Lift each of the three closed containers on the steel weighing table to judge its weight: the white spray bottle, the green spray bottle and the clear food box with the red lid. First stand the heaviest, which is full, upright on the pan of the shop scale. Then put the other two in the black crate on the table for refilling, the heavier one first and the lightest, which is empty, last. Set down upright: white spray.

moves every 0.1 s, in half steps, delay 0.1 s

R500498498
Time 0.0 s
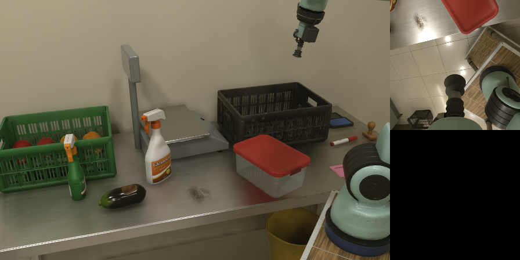C527 R570576506483598511596514523040e649538440

R499510506500502500500
R498530518498504500500
R496554532506508503500
R494578546517514508500
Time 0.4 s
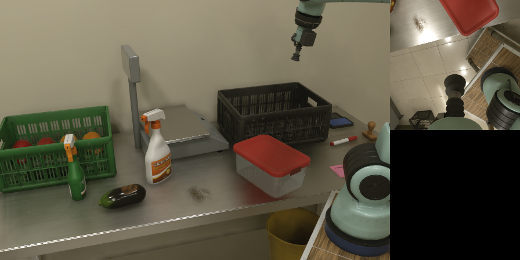C527 R570583511483598513597515520040e647537440

R493592554532520516500
R491596555545524522500
R491598553540526521500
R489600553522524513500
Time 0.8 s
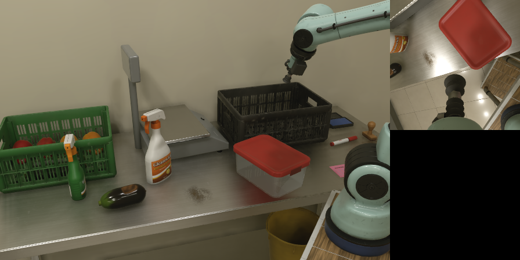C527 R568604523475588541597524508040e641535435

R489598553494524501500
R489594549465522487500
R492588545448518479500
R493584539445516476500
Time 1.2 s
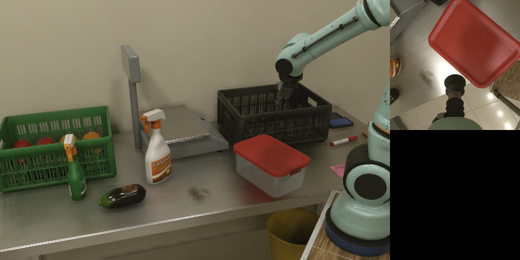C527 R565625534488596525598516488040e610529451

R492576529456512480500e319522585
R493570519470510486500
R498556512483506494500
R499536504494502497500
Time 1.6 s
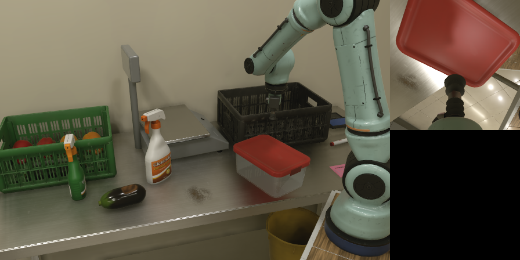C527 R564641540499600501598501478040e580534466

R502518498
R503506496500500500500
hold
hold
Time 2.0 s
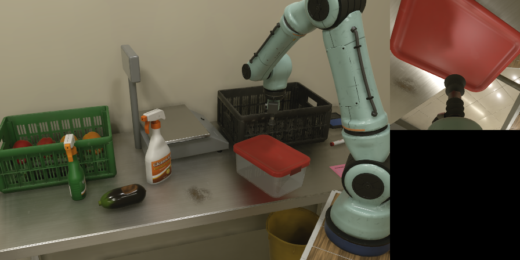C527 R564643540500600500598500478040e578535468

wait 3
R501496496
hold
R503496496
hold
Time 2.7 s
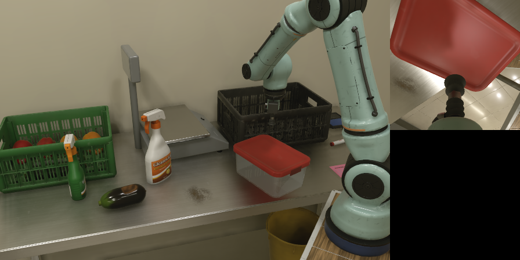C527 R564643540500600500598500478040e579535468

hold
R503516496500500500460
R503538496
R503560496
R504576497
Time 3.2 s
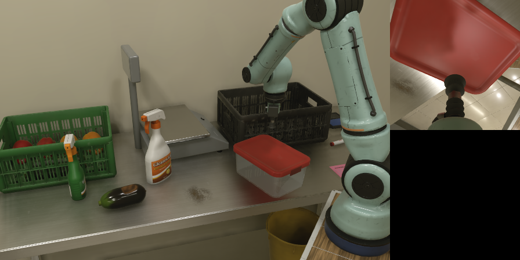C527 R564649539500600500598500478040e574537472

R504578497
R502570498
R500558498e467530538
R502546498e472524531
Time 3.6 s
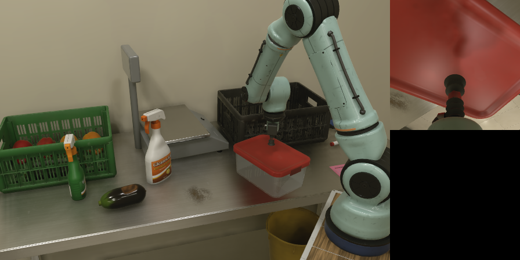C527 R565666539500600500598500478000e565544481

R502530498
R500518498
R500506498
hold
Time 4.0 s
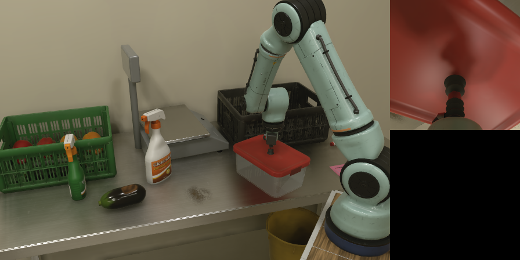C527 R565671539500600500598500478000e563546484

hold
R500492498
R500474498
R502454498
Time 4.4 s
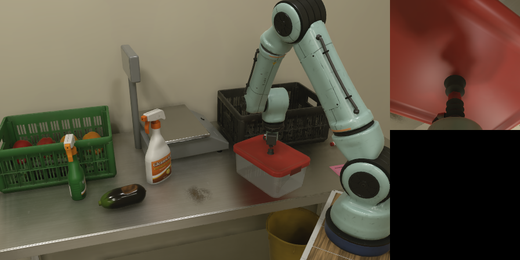C527 R565670539500600500598500478000e564545483

R502442498
R500448498
R500462498
R500478500
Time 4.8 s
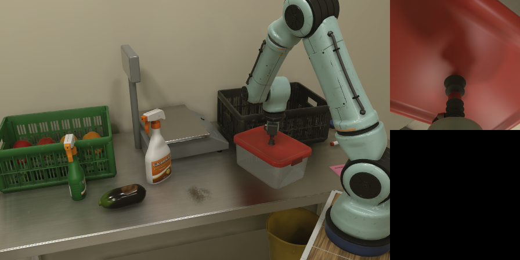C527 R565660539500600500598500478000e570541476

hold
hold
R502498498
hold
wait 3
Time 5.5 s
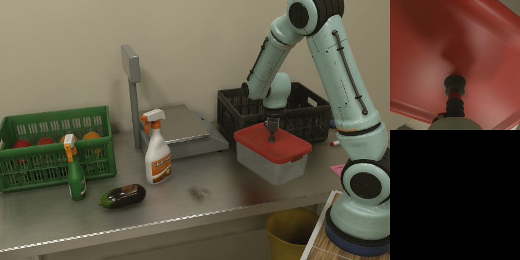C527 R565659539500600500598500478000e570540476

hold
R502518500
R502540500
R500548498e469526532
R500546498e472526531
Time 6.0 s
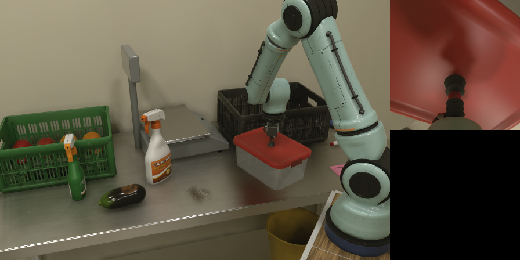C527 R565666539500600500598500478000e566544481

R502536498e480520526
R502522498
R500508498
R500506498500500500530
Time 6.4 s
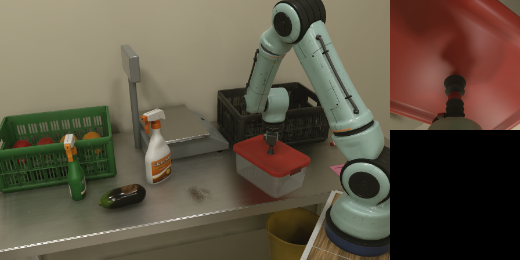C527 R565671539500600500598500478000e563546484

hold
hold
hold
hold
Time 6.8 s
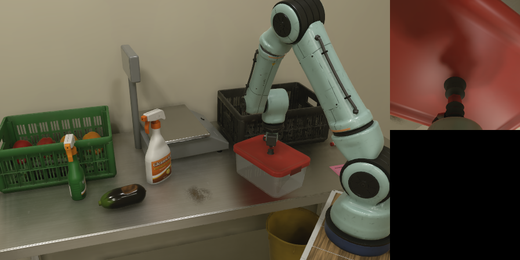C527 R565672539500600500598500478040e563547485

hold
R498474498
R490446499
R466422499507504505500
R439408500515508510500
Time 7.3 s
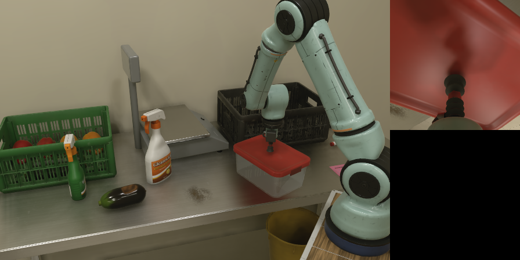C527 R563665539500600501597501478040e567542477

R419406499522512517500
R409410500529514522500
R405416499531516528500e533476432
R403418499528516534500e527482445
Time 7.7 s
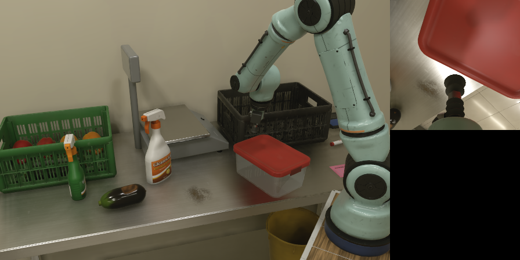C527 R544645540487597520594519471040e575535461

R401420499518518533500
R399422501508518527500
R397426500505516525500
R395428498501516524500
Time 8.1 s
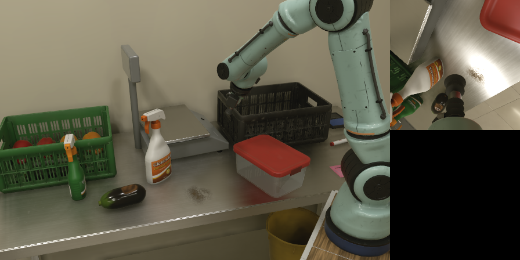C527 R522628540469589534582543462040e576534454

R395430500493516519500
R393434500487514510500
R389440499475514493500e414536513
R385448499465514477500e383558531
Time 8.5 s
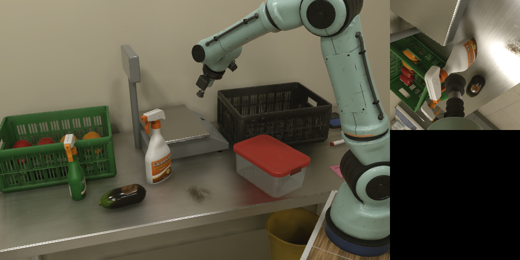C527 R498613540464588531572547449040e564538454

R389466499462512467500e376578556
R397480500463510463500e386592586
R411502500470508466500e409594593
R431526503479506475500
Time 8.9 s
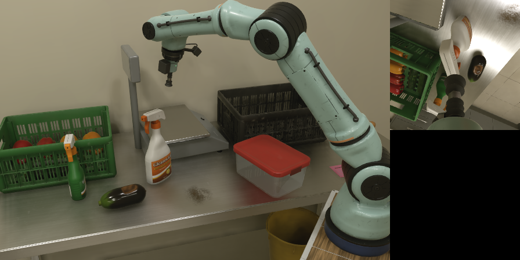C527 R474607540491599507574512434040e540557470

R455534502488502486500
R480532499
R496518497500500500500
R500506498
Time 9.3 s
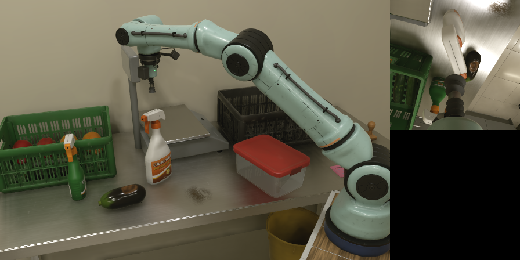C527 R465615541500600500574500432040e533566476

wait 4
R502496498
hold
hold
R502500498500500500460
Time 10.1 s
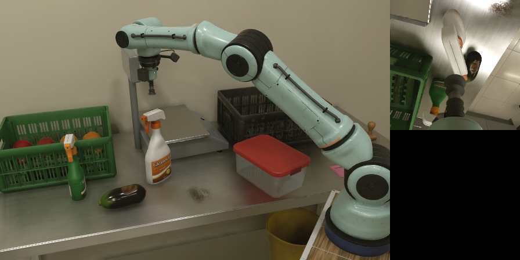C527 R465615541500600500574500432040e533566476

R504512499
R504528499
R504542499
R502550498
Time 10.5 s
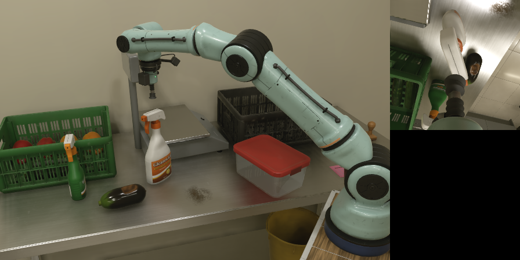C527 R466621541500600500574500432000e532567475

R502546498
R502536498
R502526498
R502516498
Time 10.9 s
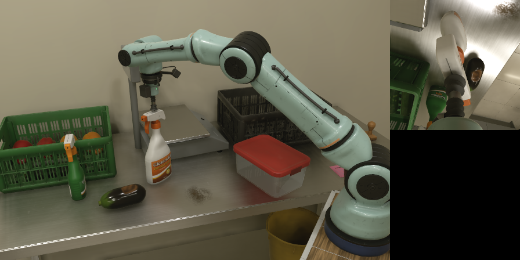C527 R466630541500600500574500432000e531568475

hold
hold
hold
R500486498
R500470498
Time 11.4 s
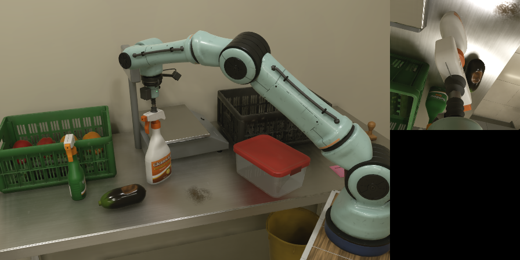C527 R466631541500600500574500432000e531568475

R502448500
R502438500
R502440498
R502454498
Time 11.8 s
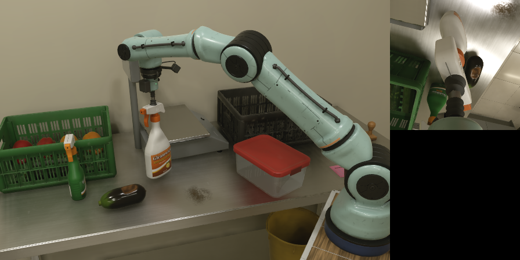C527 R465621541500600500574500432000e533566476

R502472498
hold
hold
hold
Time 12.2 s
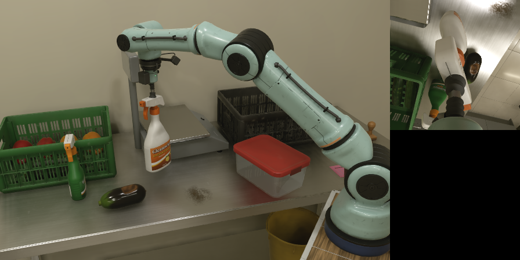C527 R465617541500600500574500432000e533566476

R519492507500504500500
R540490515500510500500
R561488526500520500500
R576488532502530498500e527470496
R582490535502534498500e527472494
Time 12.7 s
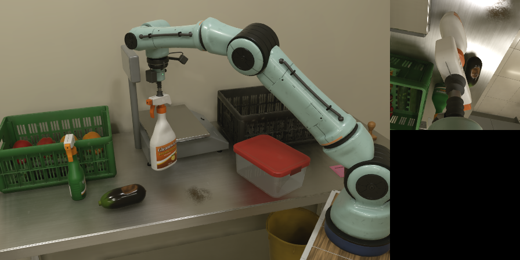C527 R475617545500600500565500424000e539560476

R578490533500536500500e526476499
R576492532500538500500
R576492532500538500500
R580492535500536500500
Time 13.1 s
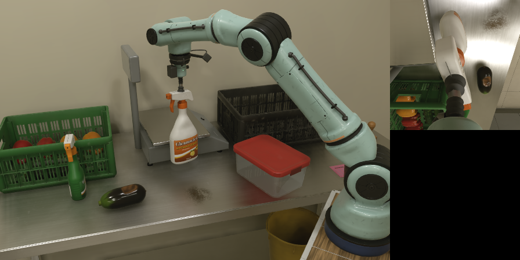C527 R492617553500600500542500409000e544555476

R584494537500534500500
R588498538500528498500
R588502536500518498500
R576516532500510500500
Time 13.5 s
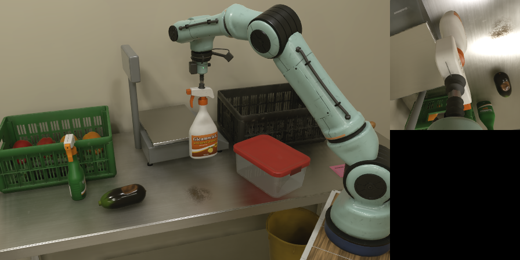C527 R511618562500600500520500402000e550552479

R559530526
R537540513
R516542504e487512506
R504534499
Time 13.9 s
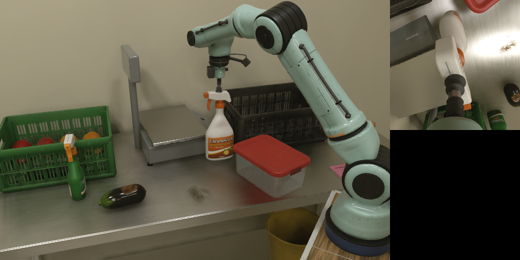C527 R522626567500600500517500401000e551553482

R502520498
R502506498
hold
hold
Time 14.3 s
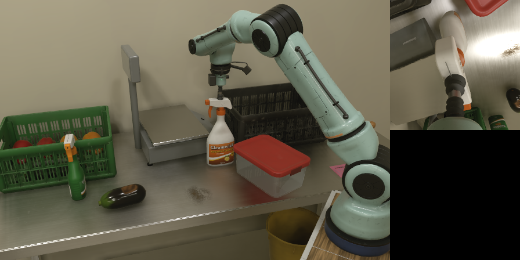C527 R522630567500600500517500401000e550554482

R500504498500500500530
hold
hold
hold
hold
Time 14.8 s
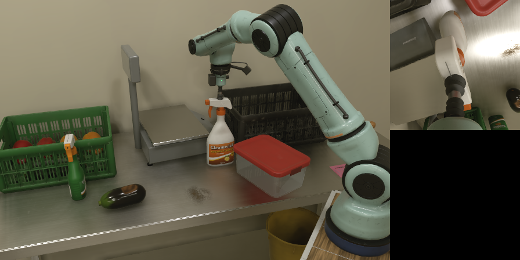C527 R522631567500600500517500401040e550554482

hold
R501484496
R501462496
R493436493499506504500
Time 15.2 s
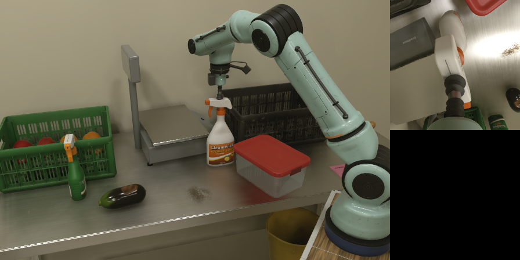C527 R521627567500600500517500401040e551553481

R476418487497520510500
R451422475494536517500
R422444461489550523500
R407472453484556526500
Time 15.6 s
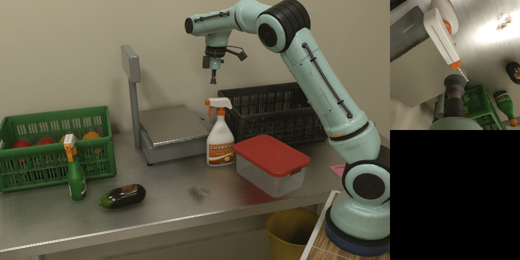C527 R510613562487599497492496400040e553550478

R406492451480558528500
R409504454476560527500e482508485
R417514457472558527500e480510487
R421522459470556526500
